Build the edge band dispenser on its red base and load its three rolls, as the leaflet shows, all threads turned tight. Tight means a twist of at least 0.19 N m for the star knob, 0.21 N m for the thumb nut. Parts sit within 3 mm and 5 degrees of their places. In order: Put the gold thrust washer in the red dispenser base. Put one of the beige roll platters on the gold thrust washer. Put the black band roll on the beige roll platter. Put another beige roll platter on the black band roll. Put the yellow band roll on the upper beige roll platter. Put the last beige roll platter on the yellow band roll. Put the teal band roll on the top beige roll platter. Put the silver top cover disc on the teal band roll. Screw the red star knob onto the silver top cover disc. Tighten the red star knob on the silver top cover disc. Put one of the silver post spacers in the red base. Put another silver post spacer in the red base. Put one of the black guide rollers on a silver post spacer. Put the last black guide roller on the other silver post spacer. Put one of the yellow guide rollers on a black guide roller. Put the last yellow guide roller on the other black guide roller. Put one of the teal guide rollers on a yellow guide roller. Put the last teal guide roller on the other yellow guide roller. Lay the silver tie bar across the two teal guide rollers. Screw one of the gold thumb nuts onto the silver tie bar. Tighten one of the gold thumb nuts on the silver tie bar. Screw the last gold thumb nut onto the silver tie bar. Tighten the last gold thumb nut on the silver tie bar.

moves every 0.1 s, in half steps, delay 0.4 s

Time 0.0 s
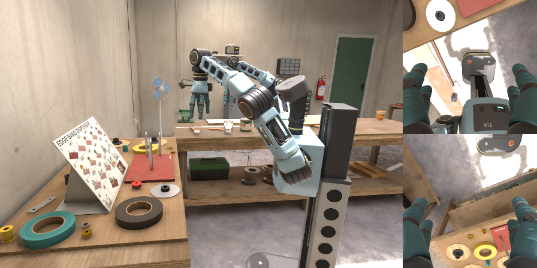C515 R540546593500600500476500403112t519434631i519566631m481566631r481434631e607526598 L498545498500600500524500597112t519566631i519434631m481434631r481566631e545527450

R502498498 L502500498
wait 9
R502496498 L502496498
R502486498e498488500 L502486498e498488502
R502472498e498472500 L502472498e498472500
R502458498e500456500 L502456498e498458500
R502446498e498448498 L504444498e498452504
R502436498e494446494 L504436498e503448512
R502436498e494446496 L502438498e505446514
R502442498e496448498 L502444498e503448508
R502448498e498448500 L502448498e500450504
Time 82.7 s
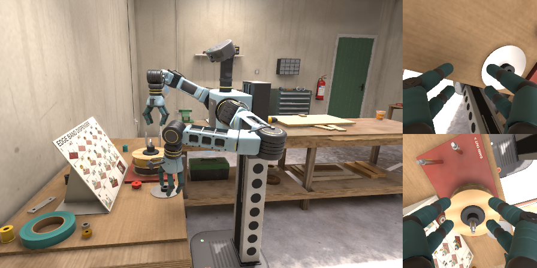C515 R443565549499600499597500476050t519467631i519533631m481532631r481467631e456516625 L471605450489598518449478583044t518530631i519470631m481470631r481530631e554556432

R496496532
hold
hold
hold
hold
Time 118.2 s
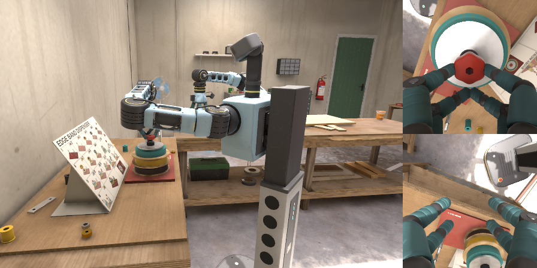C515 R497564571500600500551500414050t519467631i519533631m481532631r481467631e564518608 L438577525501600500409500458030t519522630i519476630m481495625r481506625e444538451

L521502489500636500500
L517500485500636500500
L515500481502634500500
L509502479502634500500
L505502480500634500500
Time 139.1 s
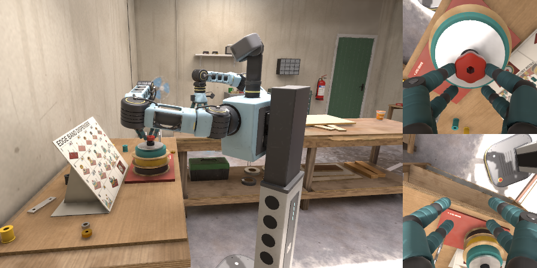C515 R497564571500600500551500414050t519467631i519533631m481532631r481467631e563519608 L436578525500600500430500429033t519525631i519476631m481478631r481522631e444537450

L524498502500632500500t500476491i500535483m500515493r500485493
L526498498500636500500
L524498494500638500500
L523498490500638500500
L519498485500638500500e501500488
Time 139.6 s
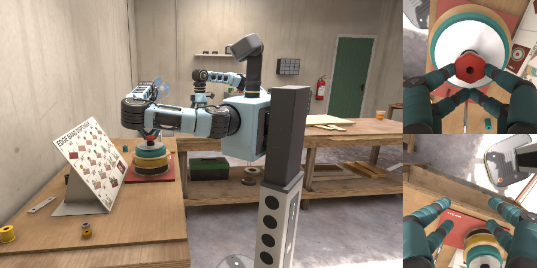C515 R497564571500600500551500414050t519467631i519533631m481532631r481467631e563519608 L439578526501600500402501482030t519523630i519477630m481494624r481505624e444538451

L517498483500638500500
L513498479500638500500
L509498477502640500500
L503498478500640500500
L499498478500638500500
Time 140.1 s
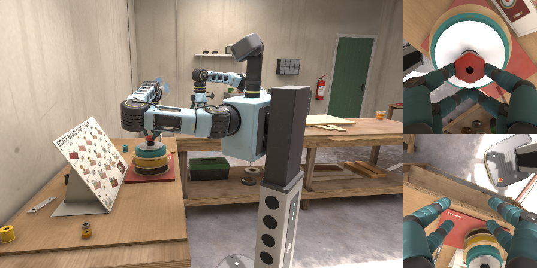C515 R497564571500600500551500414050t519467631i519533631m481532631r481467631e563519608 L444578524500600499436500577030t519523630i519477630m481494625r481505626e444539449

L493498480500638500500
L489498483500638500500e501502486
L485498485500638500500e501502488
L483498489500638500500e501502490
L482498493502640500500e501504492
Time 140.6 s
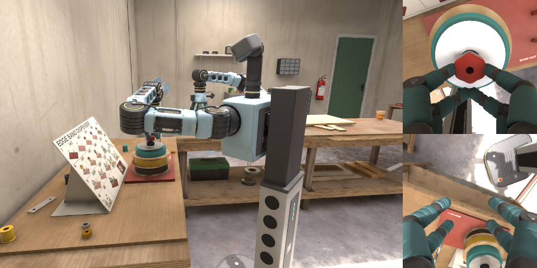C515 R497564571500600500551500414050t519467631i519533631m481532631r481467631e563519608 L444578520500600500536500593030t519523630i519477630m481494625r481505626e444541445

L480498497502640500500
L480498503500640500500
L480498507500638500500
L483498513500638500500
L485498515500636500500
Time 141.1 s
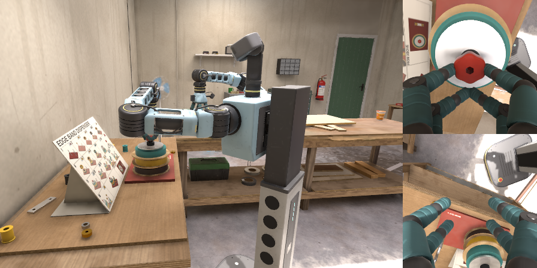C515 R497564571500600500551500414050t519467631i519533631m481532631r481467631e563518608 L441578516500600500599500514030t519523630i519477630m481494625r481505626e444542442

L491498517500624500500
L495498516500606500500
L499498512500570500500e499494512
hold
hold
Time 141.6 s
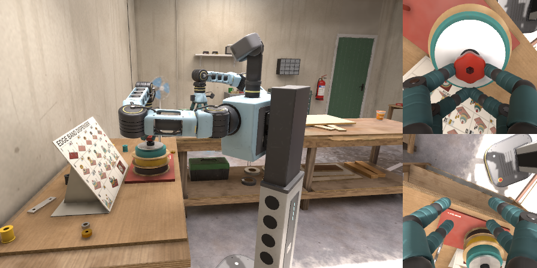C515 R497564571500600500551500414050t519467631i519533631m481532631r481467631e563518608 L436578518500600500561500421030t519523630i519477630m481494625r481505626e444543445

hold
hold
L504498500500498500500t500482494i500528489m500512494r500488494
L504498500500496500500t500494498i500510497m500504498r500496498
L504498500500492500500t500501500i500499500m500499500r500501500
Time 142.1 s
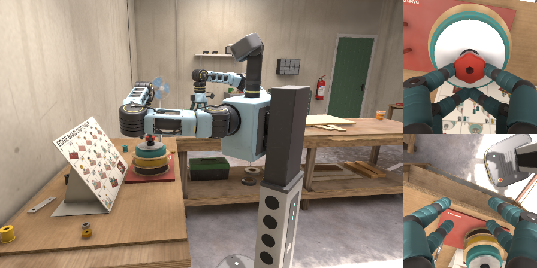C515 R497564571500600500551500414050t519467631i519533631m481532631r481467631e563518608 L435578520500600500526500403030t519523630i519477630m481494625r481505626e444542446

L504498500500488500500t500503500i500497500m500497500r500503500
L506498496500466500500t500504500i500495500m500495500r500505500
L507498491500440500500t500510500i500490500m500482503r500519503
L511498487500406500500i500493500m500480504r500520504
L515498485500382500500t500503501i500497500m500483504r500518504
L519500485500368500500m500489502r500511502
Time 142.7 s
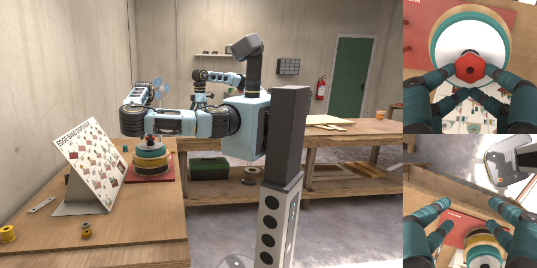C515 R497564571500600500551500414050t519467631i519533631m481532631r481467631e563518608 L435578520500600500531500405035t519526630i519475631m481492626r481507626e444542446

L521500489500364500500
L524500492500362500500m500496501r500504501
L524498498500362500500e500494500
L524498502500360500500e500490502
L522498507500360500500e499492510
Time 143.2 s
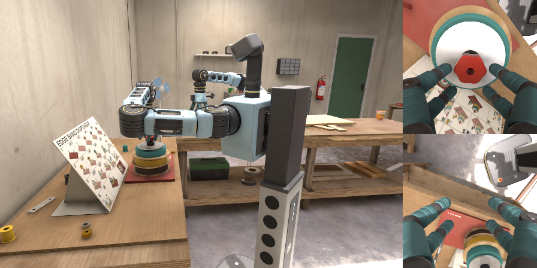C515 R497564571500600500551500414050t519467631i519533631m481532631r481467631e563518608 L438578517500600500590500455049t519533631i519468631m481471630r481529630e444543443

L521500511500362500500e499494512
L517498515500362500500e497494518
L513498519500362500500e497492522
L509498521500360500500e497492522
L505500522500360500500
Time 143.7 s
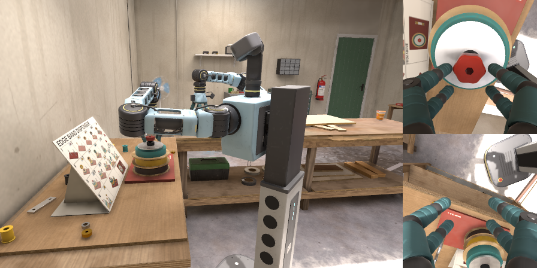C515 R497564571500600500551500414050t519467631i519533631m481532631r481467631e563518608 L443578517500600500582500557048t519532631i519468631m481468631r481532631e444541444

L501498520500362500500
L495498520500362500500
L491498519500362500500
L487500515500362502500
L485500511500362502500e501488510
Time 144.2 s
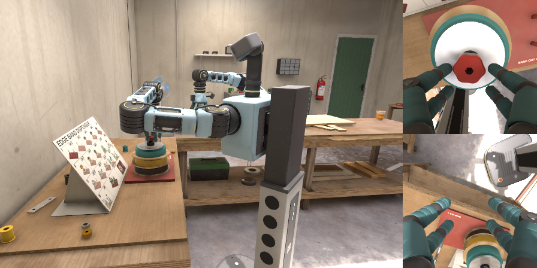C515 R497564571500600500551500414050t519467631i519533631m481532631r481467631e563518608 L444578522500600499490501600048t519532631i519468631m481468631r481532631e444540448

L482500507500362500500e501490508
L482498505500360500500
L482498499500360500500
L482498495500364502500
L483498491500376502500
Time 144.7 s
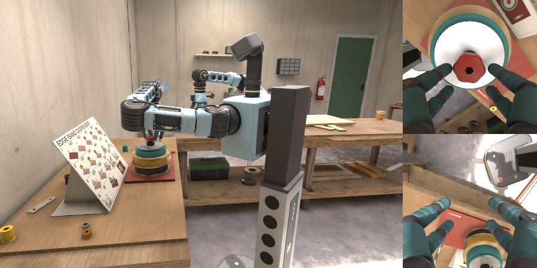C515 R497564571500600500551500414050t519467631i519533631m481532631r481467631e563518608 L442578526500600500408500540048t519532631i519468631m481468631r481532631e444538451

L487498491500394500500
L493498492500432500500
L498500496500466500500
hold
hold
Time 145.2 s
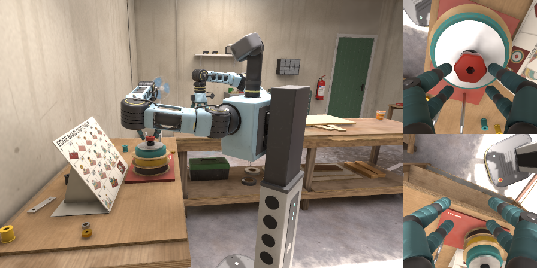C515 R497564571500600500551500414050t519467631i519533631m481532631r481467631e563518608 L437578525500600500418500443048t519532631i519468631m481468631r481532631e444538450

L502498498
hold
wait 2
L504498498
hold
hold
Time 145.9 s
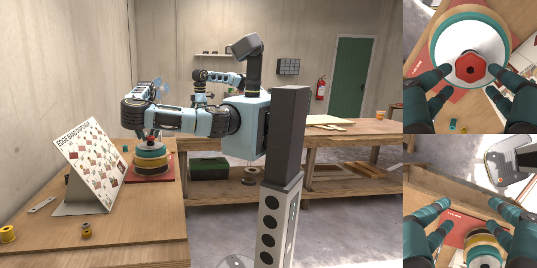C515 R497564571500600500551500414050t519467631i519533631m481532631r481467631e563518608 L436578524500600500433500426048t519532631i519468631m481468631r481532631e444538450

hold
L502500500500502500500t500494500i500506500m500506500r500494500
L502500500500506500500t500488500i500512500m500512500r500488500
L502500500500508500500t500488500m500512500r500488500
L504498500500512500500t500496499i500505499m500506499r500494498
L506498502500532500500t500490496i500515495m500514495r500486495
L510498505500560500500t500482492i500528488m500524489r500475488
L516498507500594500500t500478491i500534484m500528486r500472486
L520498507500618500500m500519490r500481490e500496506
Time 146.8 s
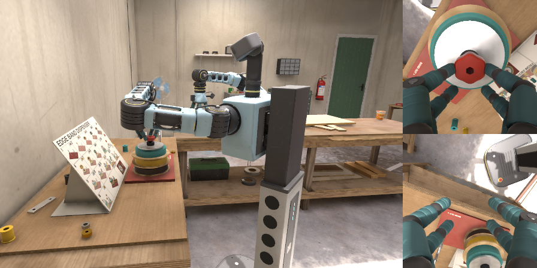C515 R497564571500600500551500414050t519467631i519533631m481532631r481467631e563518608 L436578524500600500430500428033t519524632i519475631m481478631r481522631e444538450

L524498502500632500500t500476491i500537483m500515492r500485492
L526496498500636500500m500515492
L526498494500638500500i500536483
L523498490500640500500
L521498485500640500500
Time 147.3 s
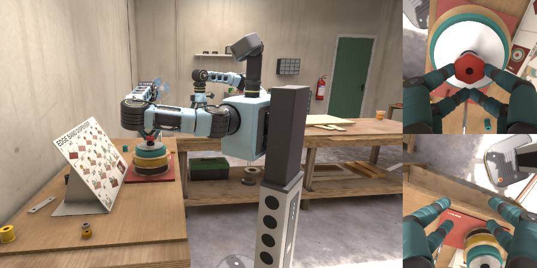C515 R497564571500600500551500414050t519467631i519533631m481532631r481467631e563518608 L439578526500600500402500481030t519522630i519476630m481494625r481505624e444538451

L517498483500638500500
L513498479500638500500
L509498477500638500500
L504498476500640500500e503500478
L500498476500640500500
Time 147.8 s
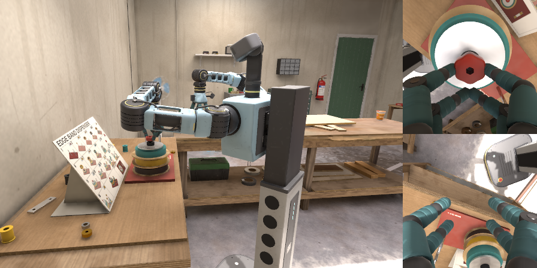C515 R497564571500600500551500414050t519467631i519533631m481532631r481467631e563518608 L443578524500600500436500577030t519523631i519477631m481494625r481505625e444540449

L495498478500638500500
L491498479500638500500
L487498483500638500500
L485498487500636500500
L483498491500626500500
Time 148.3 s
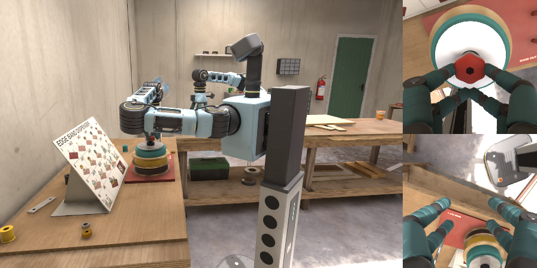C515 R497564571500600500551500414050t519467631i519533631m481532631r481467631e563519608 L444578520500600500536500593030t519523631i519477631m481494625r481505625e444541445

L486498495500608500500
L492498497500570500500
L498498498500536500500
hold
hold
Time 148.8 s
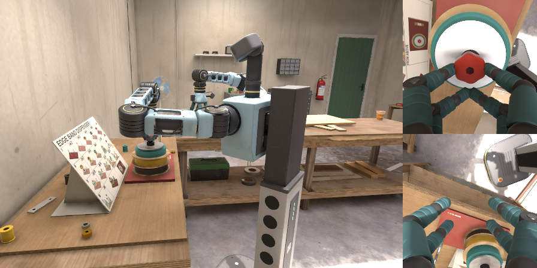C515 R497564571500600500551500414050t519467631i519533631m481532631r481467631e563519608 L441578516500600500598500519030t520523631i519477631m481494625r481505625e444542443

Lt496474490i501536482
Li502536482
Li502536482
Li502536482
Li503536482
Li503536482
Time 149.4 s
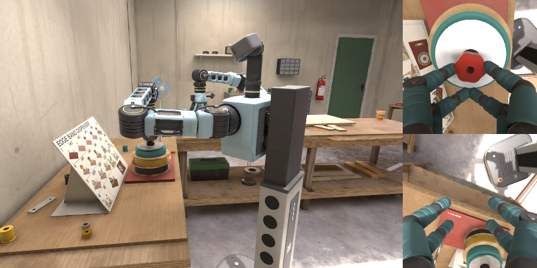C515 R497564571500600500551500414050t519467631i519533631m481532631r481467631e563519608 L440578516500600500600500500031t522524631i519476631m481494625r481505625e444543443

Li503536482
Li503536482
Li504536482
Li504536482
R513502509 Lt498487496i502520493m500508496r500492496
R530508526 Lt501500500i500499500m500501500r500501500
R555516551 Lt500502500i500498500m500498500r500502500
R579522575 L502500502t499504500i500496500m500496500r500504500
R598528594 Lt499510500i500491500m500484503r500516503
R607532601 Lt498511499i500489499m500480504r500520504
R609534603 L504486500t497505500i500493500m500481504r500519504
R609532603e628552496 L504466498t497500500i500499500m500487503r500513503
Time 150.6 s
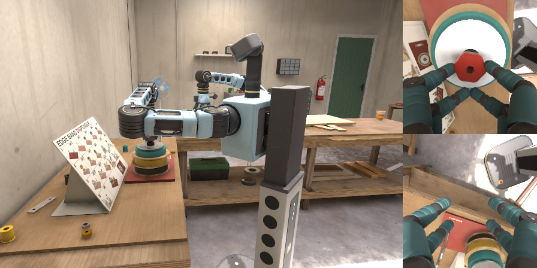C515 R505566578499600500551500414050t519467631i519533631m481532631r481467631e573522612 L440578516500600500600500497037t522527631i519473631m481492626r481508625e444543443

R598528592 L504452494m500492502r500508502e502470502
R581522575 L503448486i500502500m500495501r500505501e504466496
R555516549 L510460465t500499500e508472473
R528508524 L516482441e514488445
L522508410
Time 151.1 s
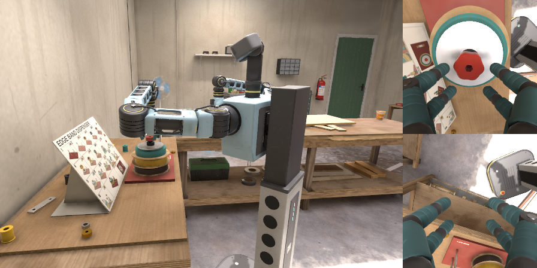C515 R528573601499600499551500414050t519467631i519533631m481532631r481467631e602534614 L440574517500600500600500496052t519534631i519465631m481470631r481530631e444541443

L527530384
L530544368
R502498498 L529554362
L523556362
L515554361
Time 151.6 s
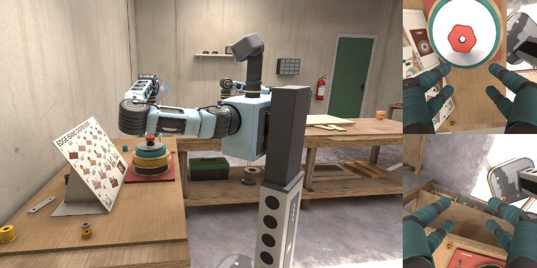C515 R535576608500600500551500414050t519467631i519533631m481532631r481467631e609538612 L443571502499600500600501496051t519533631i519466631m481468631r481532631e449539429

L505548367496492498500
L494540378492476499500
L488530401486452497500
L485522427480428495500
L485514449476410494500
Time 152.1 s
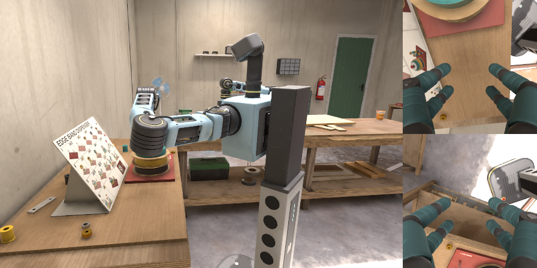C515 R535576607500600500551500414050t519467631i519533631m481532631r481467631e609538612 L447583472499600500600501497051t519533631i519466631m481467631r481532631e470545401

L483510459473402490500
L484508465475402488500
L486508465479402483500
L486506467483402481500
L484506467485402479500
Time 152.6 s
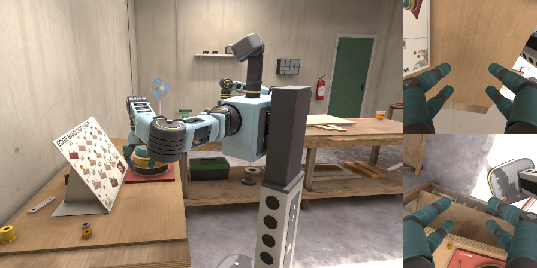C515 R534576608500600500551500414050t519467631i519533631m481532631r481467631e609538612 L444588456508599488587499549051t519533631i519466631m481467631r481532631e476545396

L482506469488402477500
L482506469492402476500
L482506469496402474500
L484506469500402476500e519504487
L484506469504402476500e527506482
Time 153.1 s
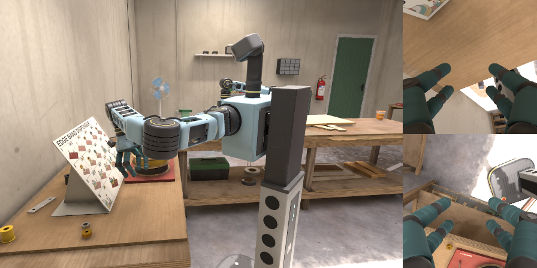C515 R535576607500600500551500414050t519467631i519533631m481532631r481467631e609538612 L441590449533594491529499596051t519533631i519466631m481467631r481532631e474544398

L484506469509402477500
L484506469513402479500
L484506467517402481500
L484506467519402483500
L484506467521402487500e580502471
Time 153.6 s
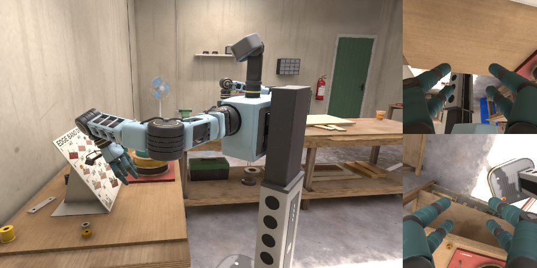C515 R534576607500600500551500414050t519467631i519533631m481532631r481467631e609537612 L437591443546585523455500589051t519533631i519466631m481467631r481532631e479544395

L482506467523402490500e589506474
L482506467526402494500e597510478
L478510463526404496500e597514482
L471512458524410500500
L454518443518430503500
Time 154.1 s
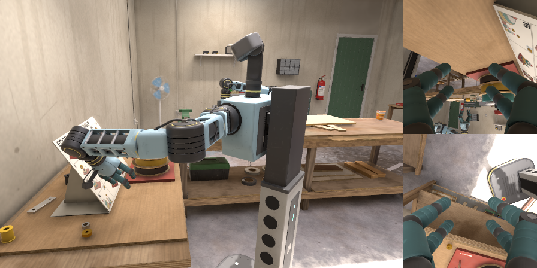C515 R534576607500600500551500414050t519467631i519533631m481532631r481467631e609537612 L432592437523574564406500533051t519533631i519466631m481467631r481532631e494544389

L431530422510458503500
L418542415
L421554423
L440558444
L464558468e443522514
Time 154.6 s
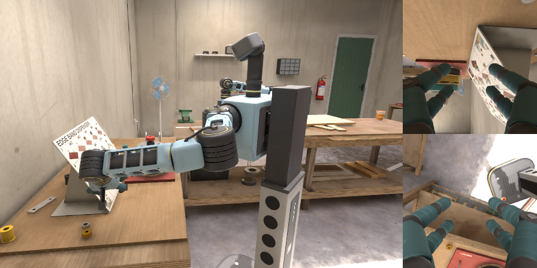C515 R535576607500600500551500414050t519467631i519533631m481532631r481467631e609537612 L422596426480562576403500474051t519533631i519466631m481467631r481533631e508547386

L485544487e464518508
L496524496e486512505
hold
hold
hold
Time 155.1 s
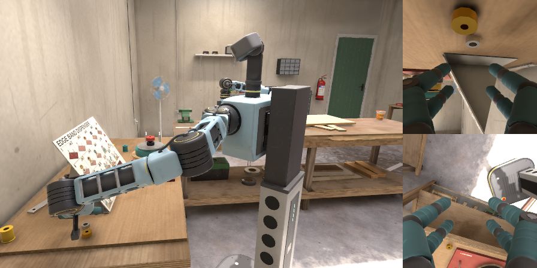C515 R534576607500600500551500414050t519467631i519533631m481532631r481467631e609537612 L409608414478561576404501472051t519533631i519466631m481467631r481533631e493552389

hold
L499514514
L496530524
L496540524
L497536514
L500524506
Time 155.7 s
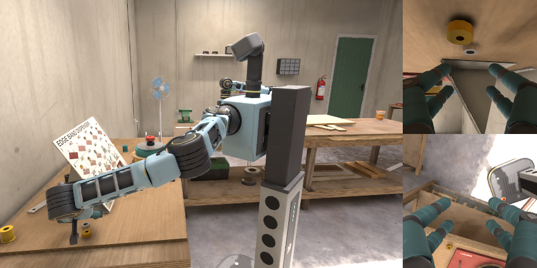C515 R534576607500600500551500414050t519467631i519533631m481532631r481467631e609537612 L409609414478561576404500472051t519533631i519466631m481467631r481533631e492552389

hold
L502502500
hold
hold
Lt500494500i500506500m500506500r500494500
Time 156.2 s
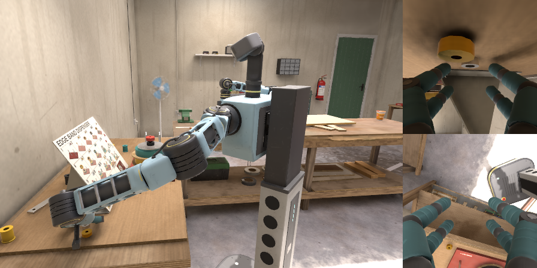C515 R534576607500600500551500414050t519467631i519533631m481532631r481467631e609537612 L408617418478561576404500472051t519533631i519466631m481467631r481533631e490554390

Lt500488500i500512500m500512500r500488500
Lt500488500i500512500m500512500r500488500
Lt500488500i500512500m500512500r500488500
Lt500489500i500512500m500511500r500489500
Lt500497499i500505499m500506499r500495499
Lt500494498i500509497m500509497r500491497
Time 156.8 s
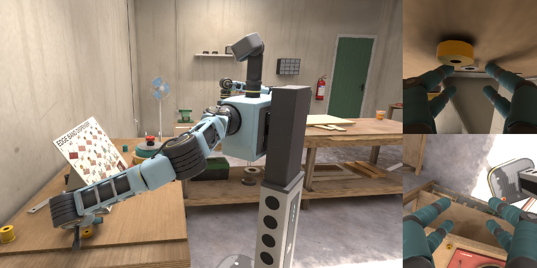C515 R534576607500600500551500414050t519467631i519533631m481532631r481467631e609537612 L408617418478562576404500472032t519524631i519475631m481476631r481524631e489554390

Lt500497498i500506497m500504498r500497498
Lt500496499i500505498r500498499
hold
Li500505499
hold
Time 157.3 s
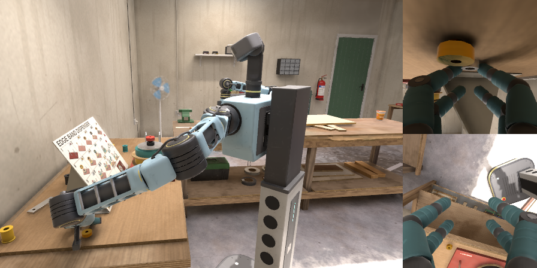C515 R534576607500600500551500414050t519467631i519533631m481532631r481467631e609537612 L408617418478562576404500472019t519517631i519482631m481488629r481512629e489554390

hold
hold
hold
hold
L502494500
L502476500
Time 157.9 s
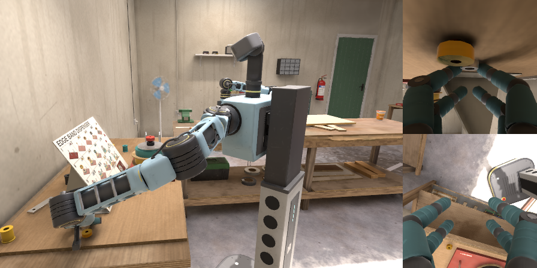C515 R534576607500600500551500414050t519467631i519533631m481532631r481467631e609537612 L408617418478562576404500472019t519517631i519482631m481489629r481512629e489554390

L504452500
L510418503
L521392511e543478485
L539384521i500507498m500501500r500499500e565478484
L560390532500502500500t500496499i500508498m500502500r500498500
L585406545502506500500t500495498i500509497m500503499r500497499
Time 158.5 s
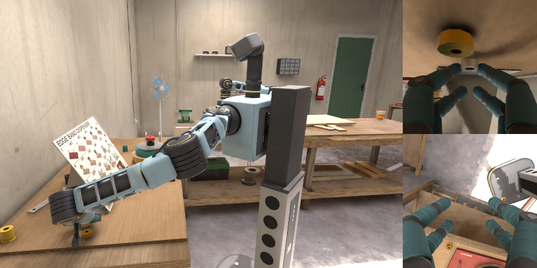C515 R534576607500600500551500414050t519467631i519533631m481532631r481467631e609537612 L408612418478562576404500472019t519517631i519482631m481489629r481512629e492551389

L606424557502514500500t500494498i500510497m500503499r500496499
L619446566502538500500t500493498i500511496m500504499r500496499
L623464574502562500500i500512496m500504499r500496499e532498500
L623480578502584498500m500503499e496504500
L619490580502596498500e472506500
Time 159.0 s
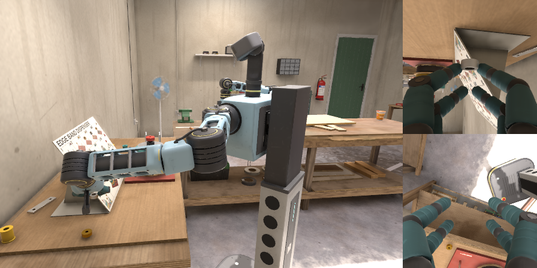C515 R534576607500600500551500414050t519467631i519533631m481532631r481467631e609537612 L420589424479562575404500473018t519516631i519482631m481491629r481510629e509546386

L617498581502602498500e452500501
L613502579502604498500e440502502
L607506577502604498500
L599508576502604498500
L591508574502598498500
